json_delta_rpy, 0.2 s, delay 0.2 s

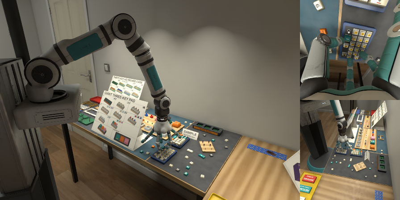R 562 33 62, -1 -4 -100, -15 -99 4, 51, tips 0 -34 147, 113 -36 129, 20 27 147, -20 27 147, -108 -35 134. Base. Camera 255 -787 644, 26 90 -34, 96 -29 -2

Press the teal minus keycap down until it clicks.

{"arm": {"position": {"x": -0.9, "y": -3.4, "z": -0.9}, "rotation": {"roll": -3.6, "pitch": 1.2, "yaw": -3.6}, "grip": 0.33}}
